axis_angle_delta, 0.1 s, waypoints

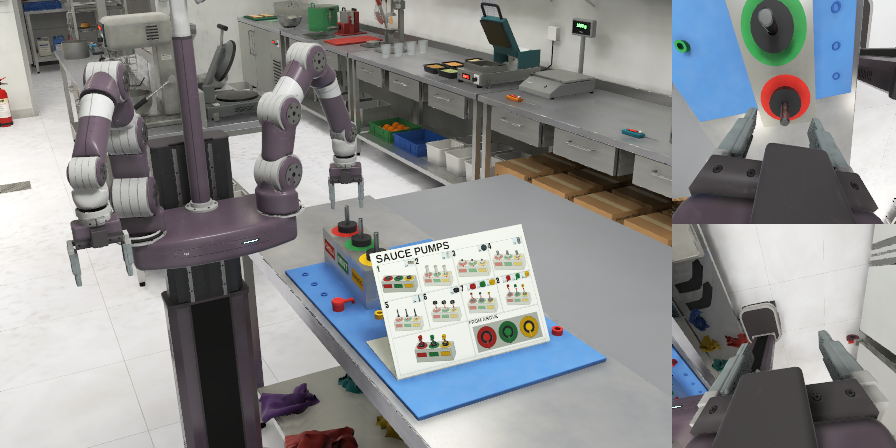R 358 -312 345, 0 0 -100, 0 -100 0, 94. L -78 444 221, -1 1 -100, -39 -92 -1, 74. Base. Camera 1901 -416 1023, -86 36 -37, 40 92 -4

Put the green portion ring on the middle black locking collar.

right position: 0.0 0.0 0.0; rotation: 0.88 0.48 -0.03 0.1
left position: 3.3 5.1 2.0; rotation: -0.01 -0.05 1.00 11.7; gripper: 6.6
